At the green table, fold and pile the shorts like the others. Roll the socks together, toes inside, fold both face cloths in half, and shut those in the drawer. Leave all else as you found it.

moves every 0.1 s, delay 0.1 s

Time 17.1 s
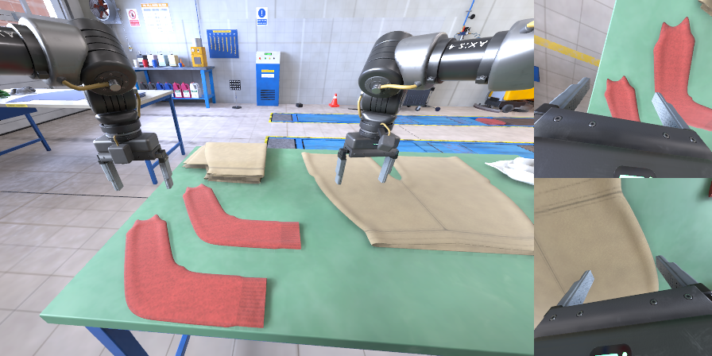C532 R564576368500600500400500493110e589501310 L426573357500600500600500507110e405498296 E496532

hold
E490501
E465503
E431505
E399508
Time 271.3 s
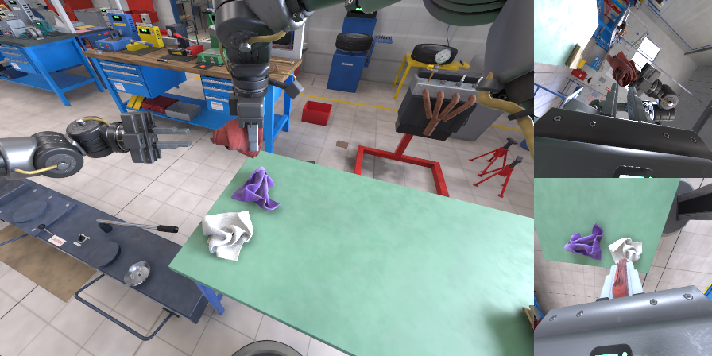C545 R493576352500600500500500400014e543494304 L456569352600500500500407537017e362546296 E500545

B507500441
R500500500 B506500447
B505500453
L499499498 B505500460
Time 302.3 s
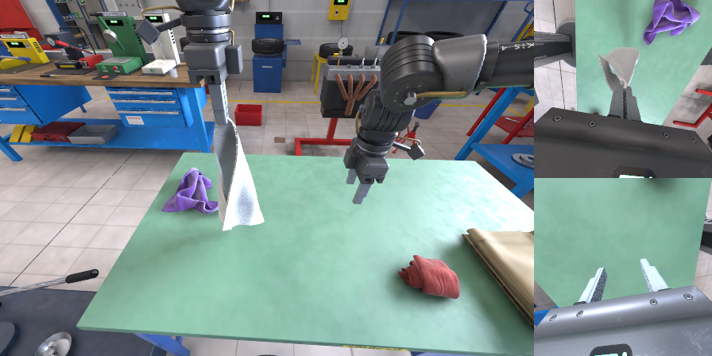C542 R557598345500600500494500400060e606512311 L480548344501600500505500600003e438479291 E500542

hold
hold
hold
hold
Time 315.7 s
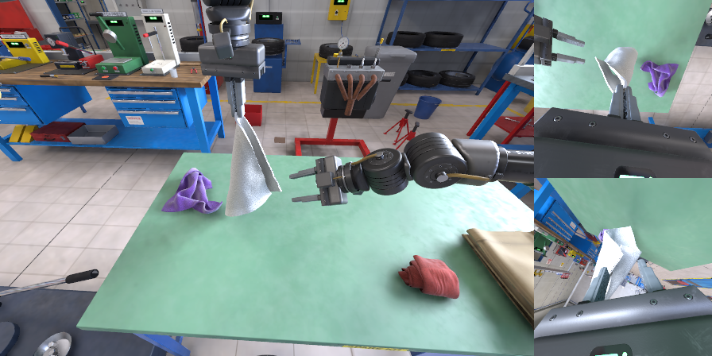C542 R517598349422553532499549413051e630549306 L485552359500600500403500522003e454488299 E500542

R497498499466522514500e499501501
R498497500468521513500
R498497500479513508500
R499499500492505503500
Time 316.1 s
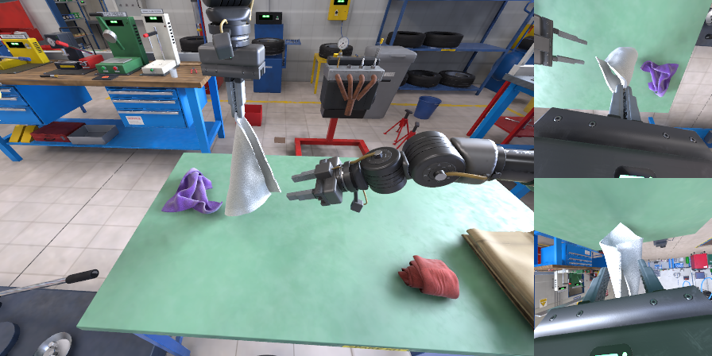C542 R517597349421553531468508405051e630550307 L485552359500600500403500522003e454488300 E500542

hold
hold
hold
hold
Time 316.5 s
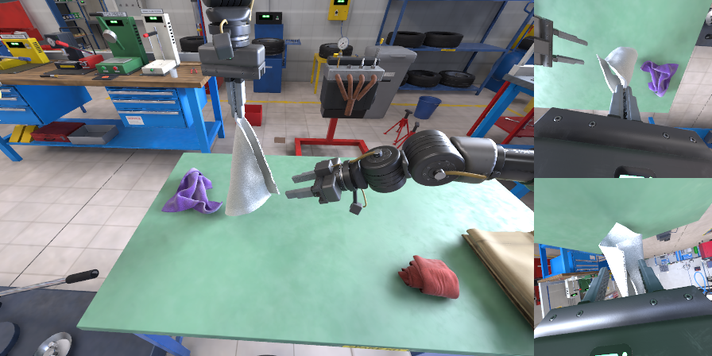C542 R516597349421553531464500407051e630550307 L485552359500600500403500522003e454488300 E500542

R495503501500500500497
R490506503
R487508505
R487508506
R487507505
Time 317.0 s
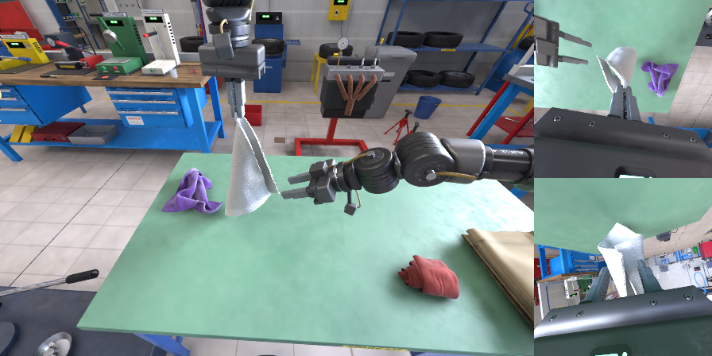C542 R513600351421553530464500407048e626552310 L485552359500600500403500522003e454488300 E500542

R488507505
R488507505
R488507505500500500497
R487507505e489502508
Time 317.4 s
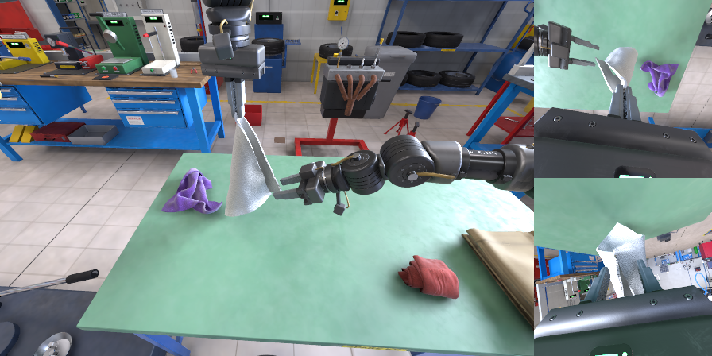C542 R507603353421553530464500407048e621554314 L485552359500600500403500522003e454488300 E500542

R488506505
R492504502
hold
hold
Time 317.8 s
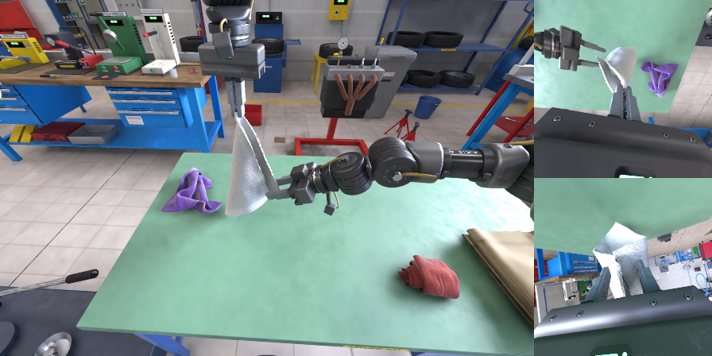C542 R504605354421553530464500407045e618555316 L485552359500600500403500522003e454488299 E500542

R501500500500500500490
hold
R500500500
hold
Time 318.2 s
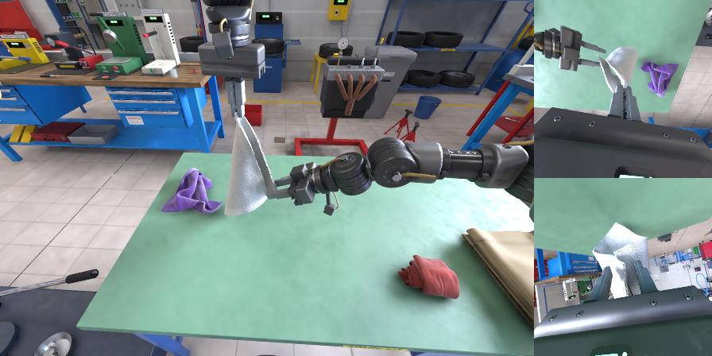C542 R504605354421553530464500407035e618555316 L485552359500600500403500522003e454488299 E500542

R500499500500500500490
hold
R500500500500500500491
hold
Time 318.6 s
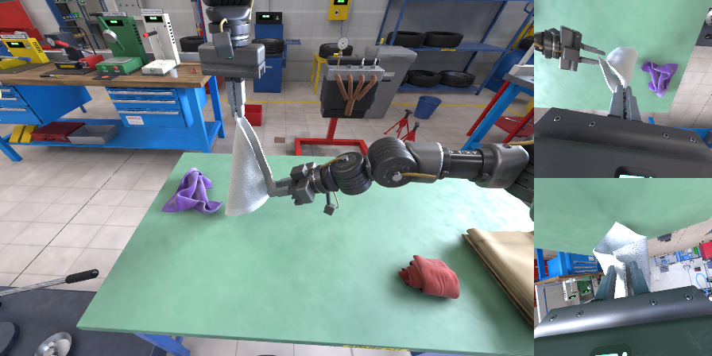C542 R504605355421553530464500407019e618555316 L485552359500600500403500522003e454488299 E500542

R499500499500500500492
R499500499500500500484
R500500500
hold
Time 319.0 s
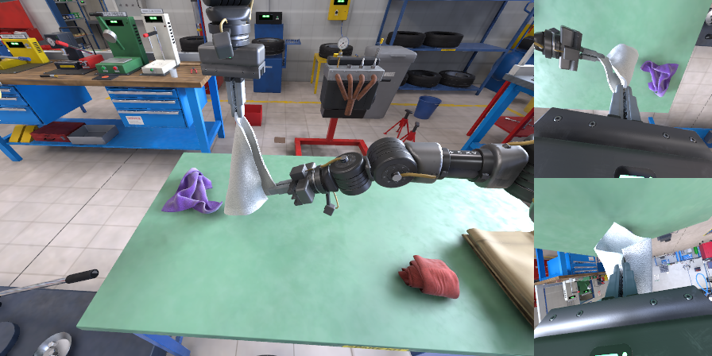C542 R503605354421553530464500407003e618555316 L485552359500600500403500522003e454488299 E500542

hold
hold
hold
hold
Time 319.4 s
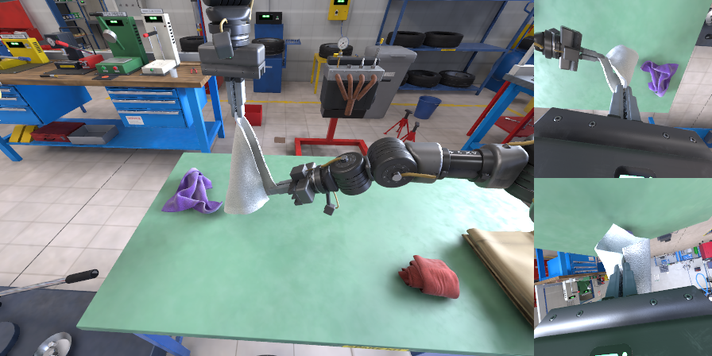C542 R504605355421553530464500407003e618555316 L485552359500600500403500522003e454488299 E500542

hold
hold
hold
hold
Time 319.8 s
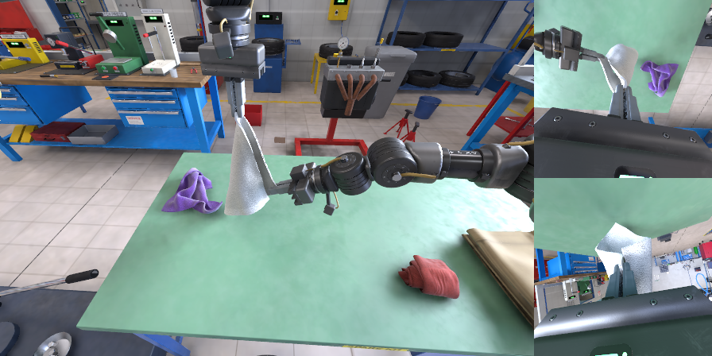C542 R504605355421553530464500407003e618555316 L485552359500600500403500522003e454488299 E500542

hold
hold
hold
hold
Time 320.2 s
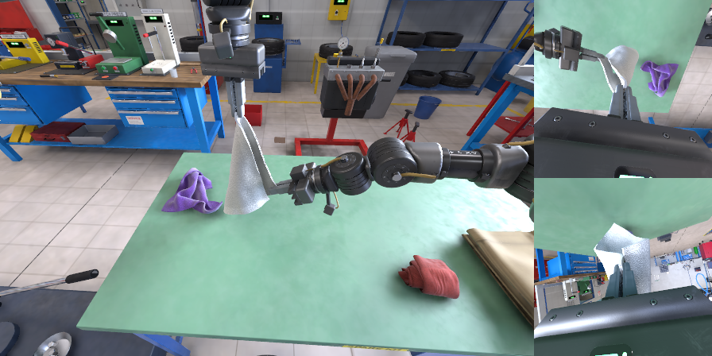C542 R504605355421553530464500407003e618555316 L485552359500600500403500522003e454488299 E500542

hold
hold
hold
hold
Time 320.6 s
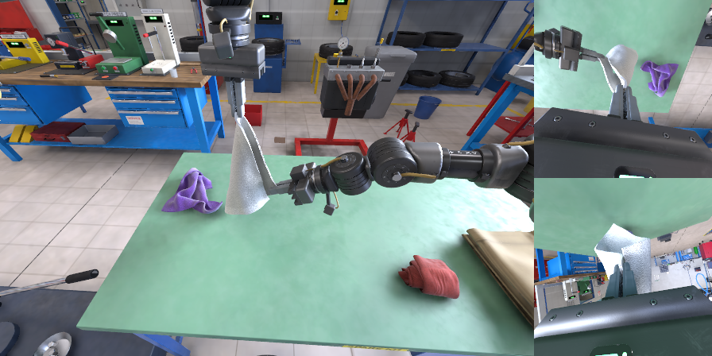C542 R504605355421553530464500407003e618555316 L485552359500600500403500522003e454488299 E500542

hold
hold
hold
hold
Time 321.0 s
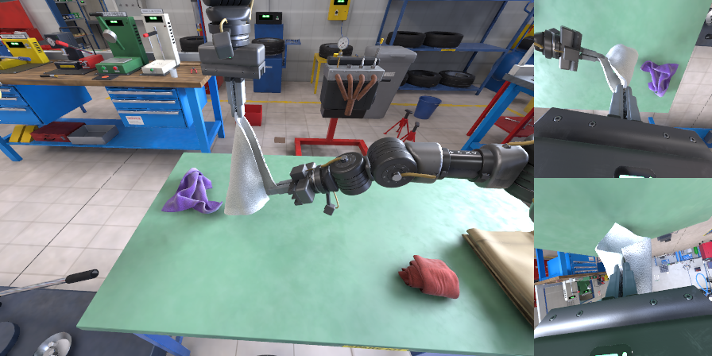C542 R504605355421553530464500407003e618555316 L485552359500600500403500522003e454488299 E500542

hold
hold
hold
hold
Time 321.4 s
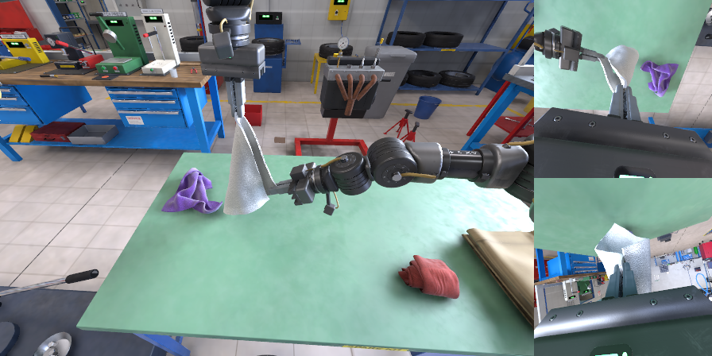C542 R504605355421553530464500407003e618555316 L485552359500600500403500522003e454488299 E500542

hold
hold
hold
hold
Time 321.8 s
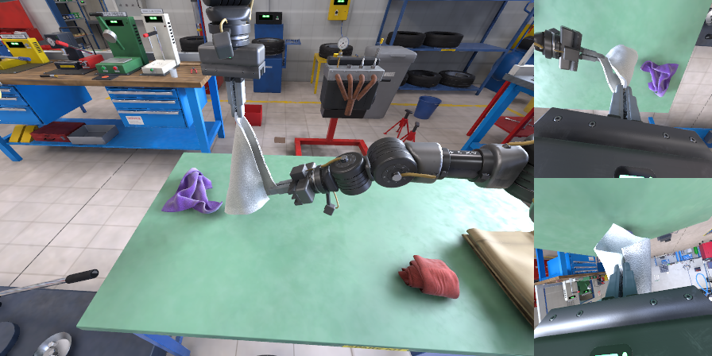C542 R504605355421553530464500407003e618555316 L485552359500600500403500522003e454488299 E500542

hold
hold
hold
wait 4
R507500497499499497500 L501502498500504500500
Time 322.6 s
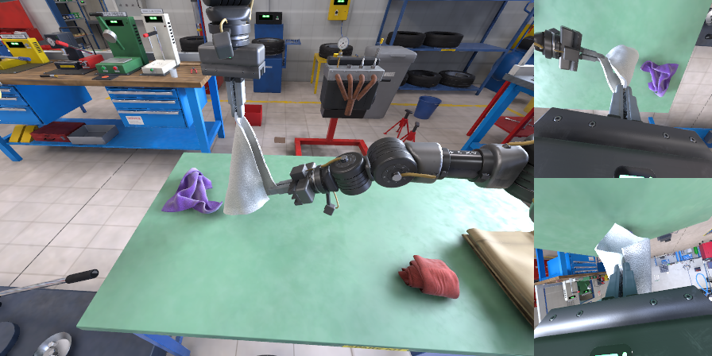C542 R504605355421553530464500407003e618555316 L485552359500600500403500522003e454488299 E500542

R515500495499498494500 L503504496500509500500
R519499495499498492500 L504505495500511500500
R520500495498498492500 L505505495500510500500
R520499495498498492500 L504505495500510500500
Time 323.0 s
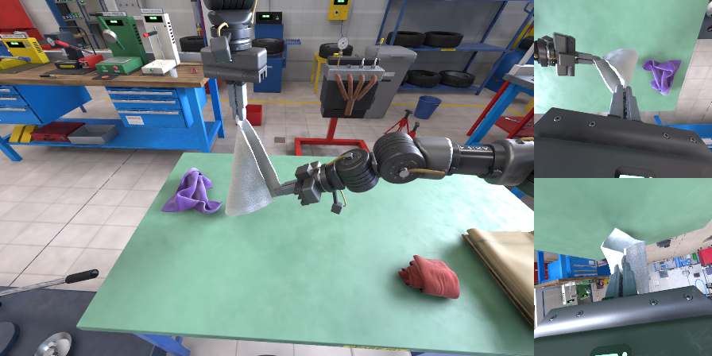C542 R509605353425560528466501406003e620550314 L486553357500600500406500534003e452487299 E500542

R520498495498498492500 L504506496500511500500
R520497495498498492500e504481494 L504505495500511500500
R521497495498497492500e505481493 L504505495500511499500
R520496495499497492500 L504505495500511499500
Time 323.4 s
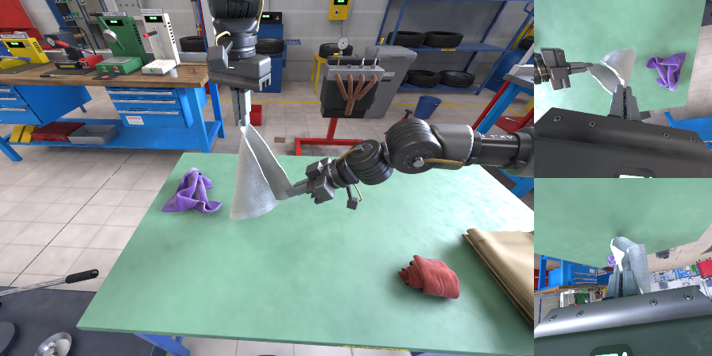C542 R517604351430567524469502405003e622545312 L488555356500600500411500546003e452487299 E500542

R520495495499498492500 L504506495500511500500
R520494495498498492500 L504506495500512500500
R521493495498497492500 L505505495500511500500
R520492495498497492500 L504505495500511500500
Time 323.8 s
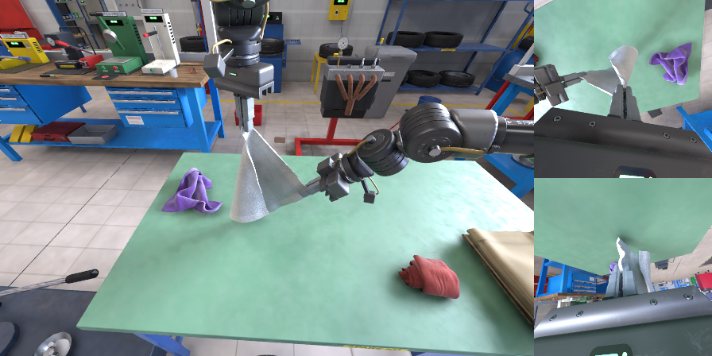C542 R525602349437575521472503404003e625538309 L490558354500600500419500559003e450487299 E500542

R519491495498498492500 L504505495500511500500
R519491495498498492500 L504505495500511500500
R519490496499497492500 L504505496500511500500
R518489496499497492500e498481494 L504505495500511500500
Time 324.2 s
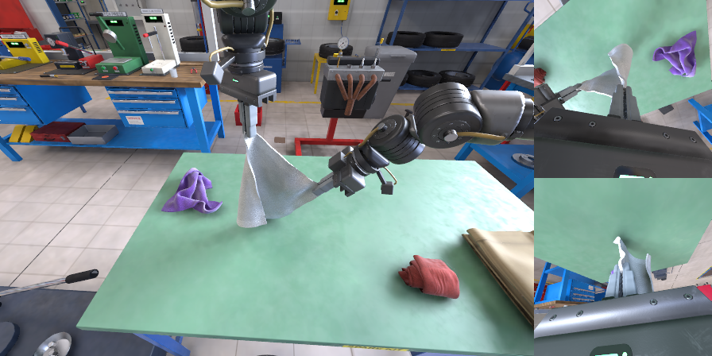C542 R535598347447583516476504403003e626530305 L492560352500600500431500572003e450486299 E500542

R518488496498497492500e498481494 L504506495500511500500
R517488495498498492500e497481494 L504505495500511499500
R516488495498498492500 L504505495500511499500
R515487496499497492500 L504505495500511500500
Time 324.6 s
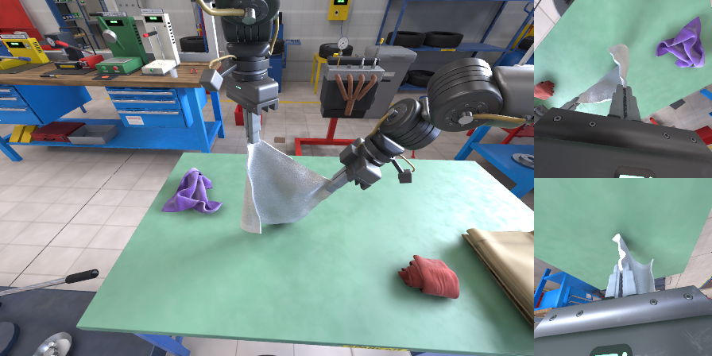C542 R542593345456589513479504402003e625523303 L493563350500600500443500582003e449486299 E500542

R515487496498497492500 L504506495500511500500
R514487496498498492500 L504506496500511500500
R513487496498498492500 L504505496500511500500
R512487496499497492500 L504505495500511500500
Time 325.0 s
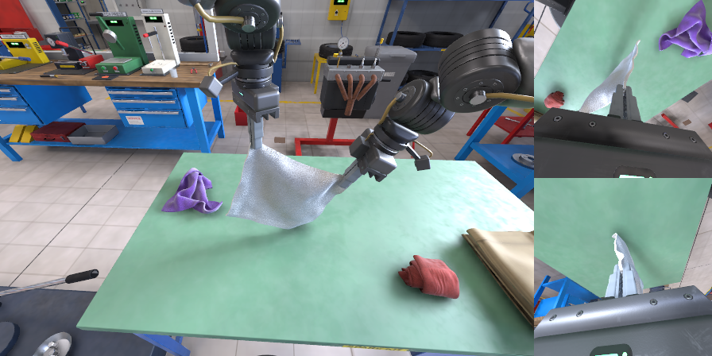C542 R548588344465593509483503402003e623516301 L495565348500600500457500590003e449486299 E500542

R511487496499497492500 L504505495500511500500
R511487496498497492500 L504505495500511500500
R510487496498498492500 L504506495500511500500
R509488496498498492500 L504506495500511500500
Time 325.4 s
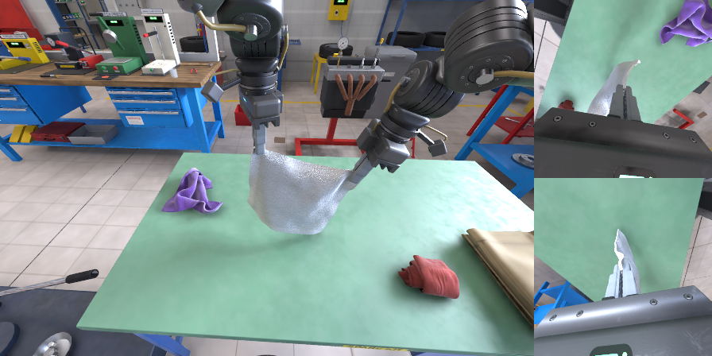C542 R553583342476597506487503401003e619510300 L497567346500600500471500596003e450486299 E500542

R508489496498498492500 L504505495500511500500
R508488496498497492500e485481496 L504505495500511500500
R507489496499497492500e484478494 L505505495500511499500
R507489496499497492500e483479494 L504505495500511500500
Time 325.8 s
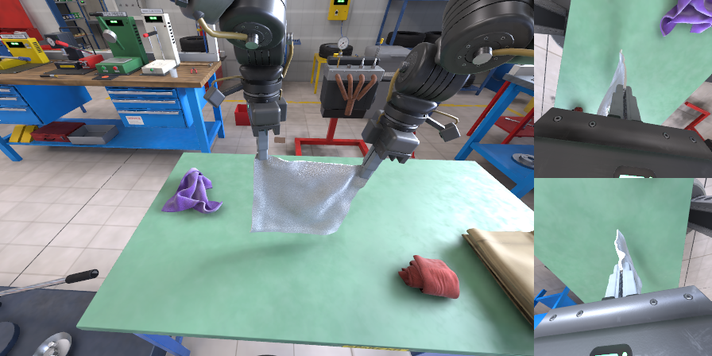C542 R557578340486599503490502400003e613502298 L499570344500600500486500599003e450486298 E500542

R506489496498498492500e483480495 L504505495500511500500
R506490497498498492500e482481495 L504506495500511500500
R505491497498498493500e483483495 L504506496500510500500
Re489490497 L502504498500506500500
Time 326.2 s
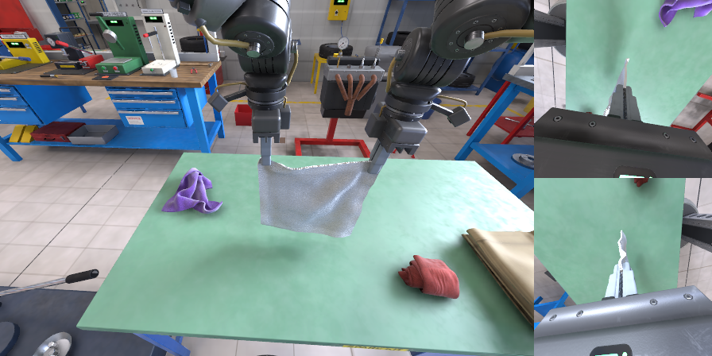C542 R559574339497600501493500400003e606495296 L501572342500600500502500600003e451486298 E500542

R501497499500499498500 L501501499
hold
R500500499
hold
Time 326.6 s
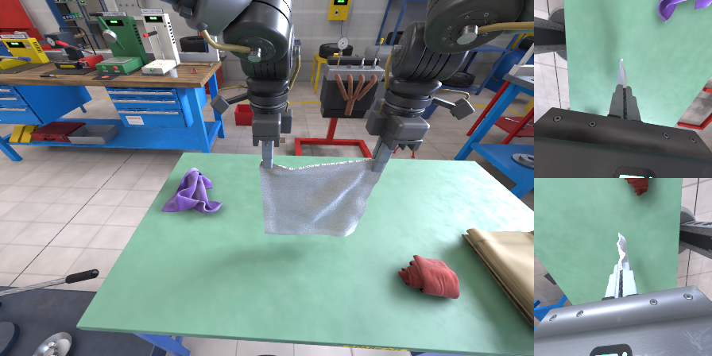C542 R560573339500600500494500400003e605493296 L501573342500600500505500600003e451486298 E500542

hold
L499500500500501500500
hold
hold
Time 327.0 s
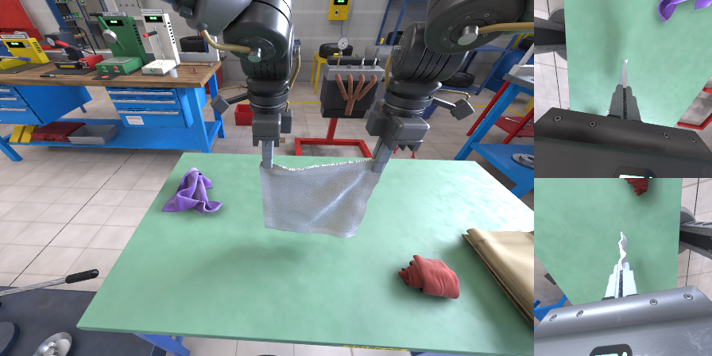C542 R560573338500600500494500400003e605494296 L501573342500600500505500600003e451486298 E500542

hold
hold
hold
hold
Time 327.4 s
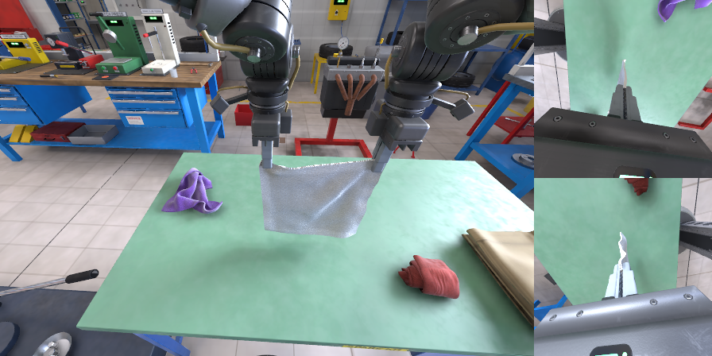C542 R560573338500600500494500400003e605494296 L501573342500600500505500600003e451486298 E500542

hold
hold
hold
hold
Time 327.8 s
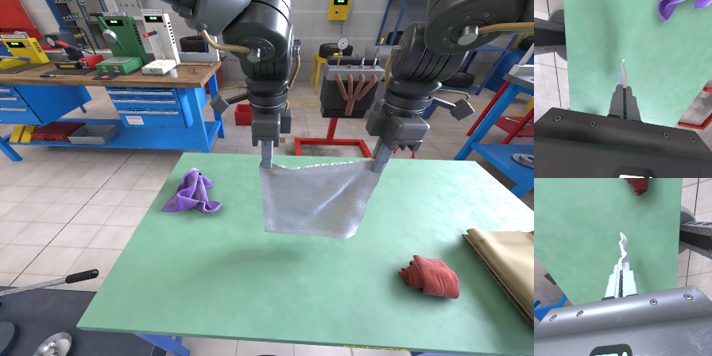C542 R560573338500600500494500400003e605494296 L501573342500600500505500600003e451486298 E500542

hold
hold
hold
hold
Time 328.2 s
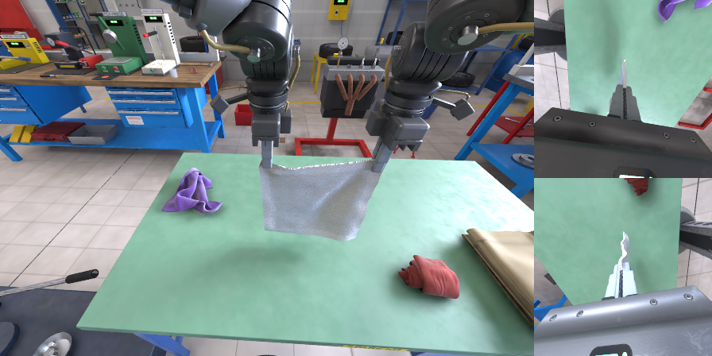C542 R560573338500600500494500400003e605494296 L501573342500600500505500600003e451486298 E500542

hold
hold
hold
hold
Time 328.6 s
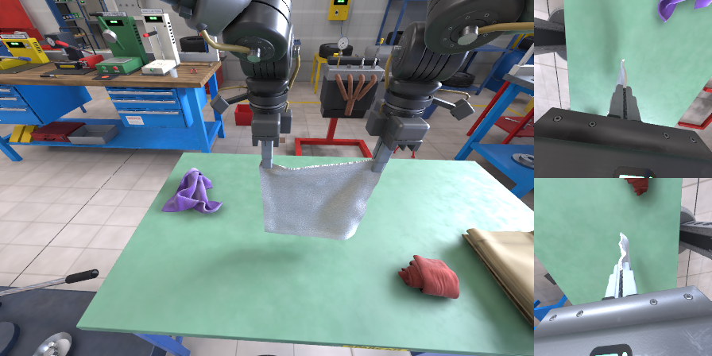C542 R560573338500600500494500400003e605494296 L501573342500600500505500600003e451486298 E500542

hold
hold
hold
hold
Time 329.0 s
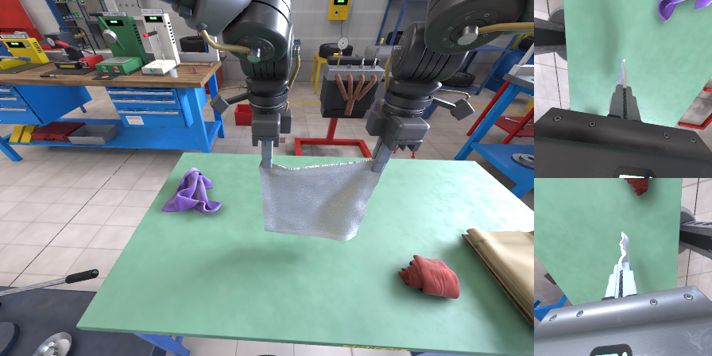C542 R560573338500600500494500400003e605494296 L501573342500600500505500600003e451486298 E500542

hold
hold
hold
hold
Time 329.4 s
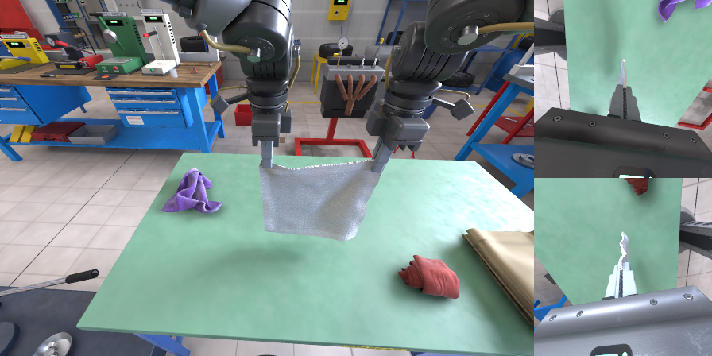C542 R560573338500600500494500400003e605494296 L501573342500600500505500600003e451486298 E500542

hold
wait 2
R501504495 L499503495
R501507491 L498507490
R502509488 L497509487
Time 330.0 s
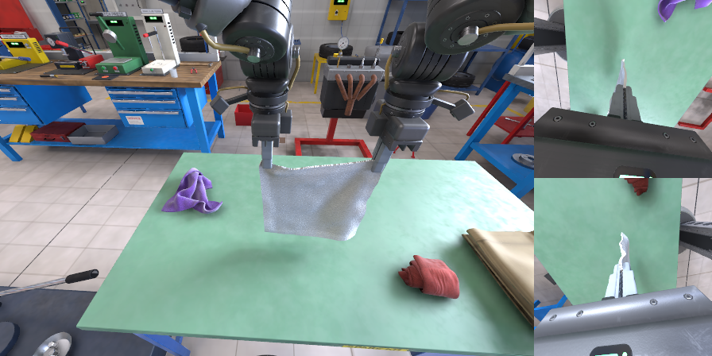C542 R560574337500600500494500400003e607494296 L501574340500600500505500600003e450486298 E500542

R501509489 L497509489
R501511497 L498511497
R501514506 L499514507
R501515512 L500515512
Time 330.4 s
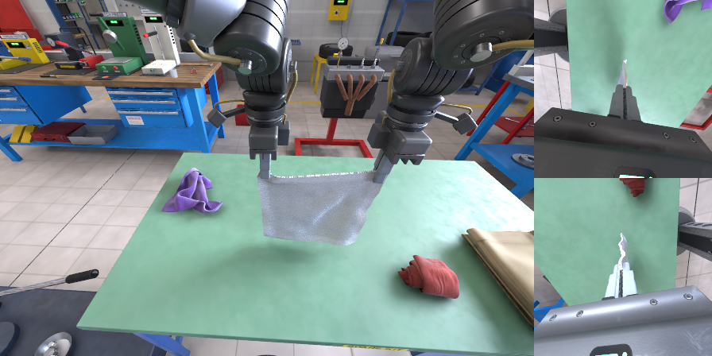C542 R560577335500600500494500400003e609496296 L500577338500600500505500600003e448487300 E500542

R501516514 L500515514
R501515514 L500515514501500500500
R501513514501500500500 L500514514502500500500
R501513515502500500500 L501514515
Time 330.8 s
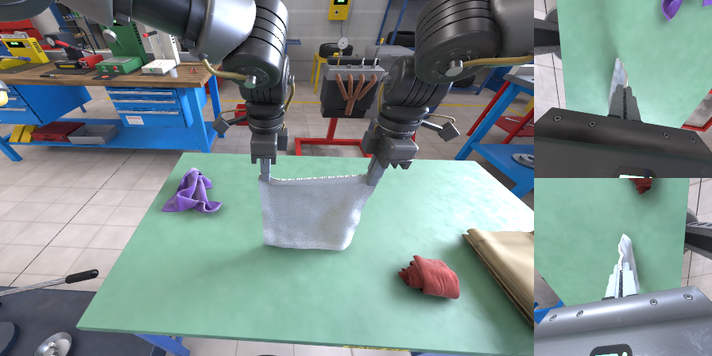C542 R561584339500600500494500400003e607500300 L500584343500600500505500600003e450491303 E500542

R501514516 L501513516502500500500
R501514516502499500500 L501514516502500500500
R501514516502500500500 L500514516502501500500e502515512
R501512514503500500500 L500513515503501500500e501515512
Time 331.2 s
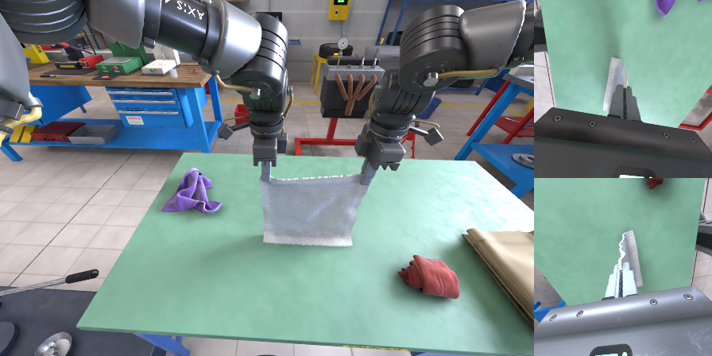C542 R561590347500600502494502400003e606505305 L501590350500600502505498600003e453497308 E500542

R501512514503500500500 L500512514503500500500
R501511513504499499500 L500511513503500500500e502512509
R501512513504500499500 L501512513503500500500e500514510
R501512513503500500500 L501512514504500500500e501513509
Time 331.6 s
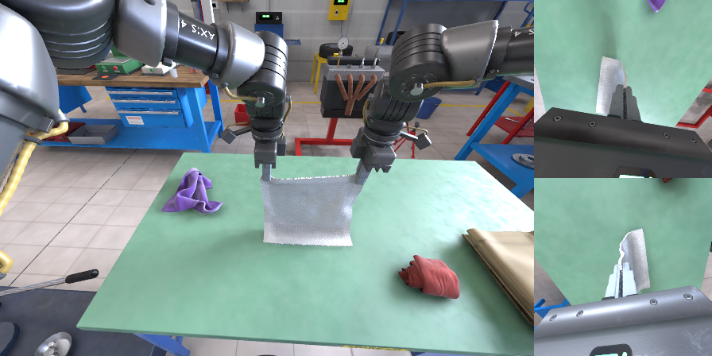C542 R561595353501600507495507400003e605508309 L501595356501600506505494600003e453503313 E500542

R500512514503500500500 L500512514504500500500e503512507
R501511514503499500500 L500511513504501500500e501512508
R501511513504500500500 L500512513503500500500e500515509
R501511514504500500500 L500512514504500500500e502514508
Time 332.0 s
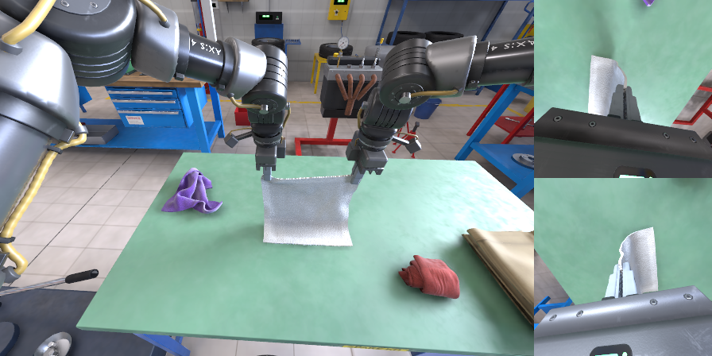C542 R562600358500599510495510401003e604511311 L501600361501599511506489599003e454509316 E500542

R501512515504500499500 L501512515504500500500e503512506
R501512516505500499500 L501511516505500500500e502514508
R501512516505500500500 L500512516504500500500e500516509
R501511516505499500500e502515507 L500512516504500500500e501515507
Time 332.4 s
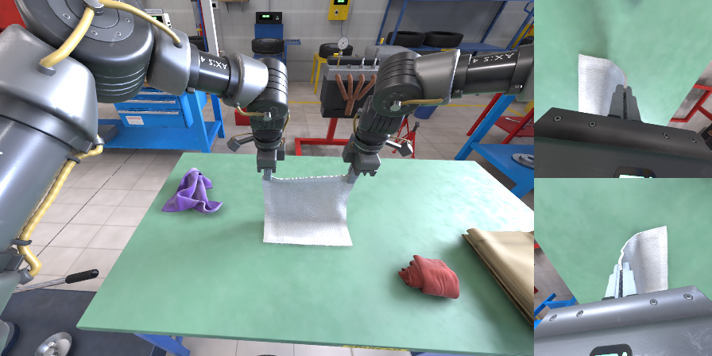C542 R562606365501599516494516401003e603515314 L502605368501599516505484599003e454515320 E500542

R501511516504500500500e502516507 L500512516505500500500e503513505
R501511515505500500500 L501511516505500500500e502513505
R501509515505500500500 L501509515505500500500e500514506
R501508515506500499500 L500508515505500500500e500514506
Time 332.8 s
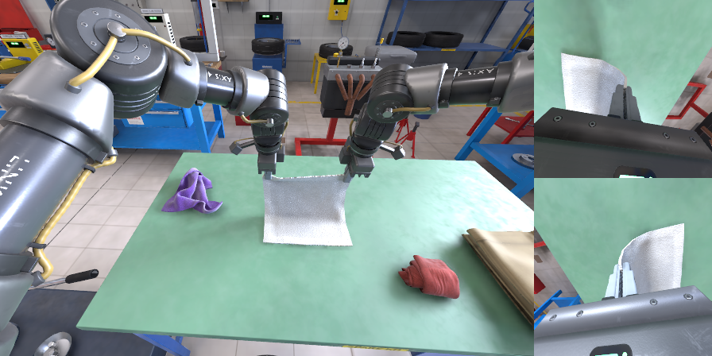C542 R562610371501598522495522403003e603520316 L502610374501598522505478597003e455520322 E500542

R501508514505500499500 L500508514505500500500e501511504
R500505508 L500505509504500500500
hold
R500500500501500500500
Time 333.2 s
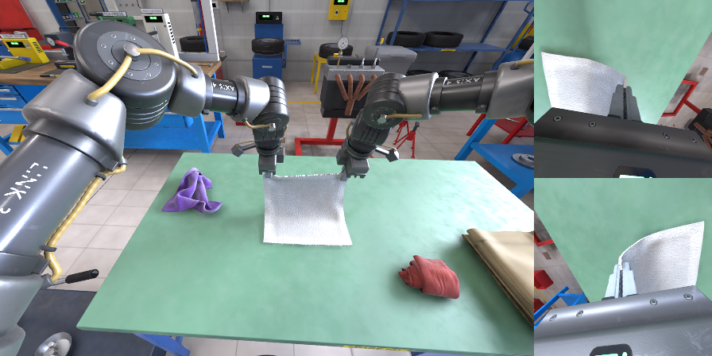C542 R563613376502596527495527404003e602522317 L502613379502596527505473596003e456523323 E500542

R500499499
hold
hold
hold
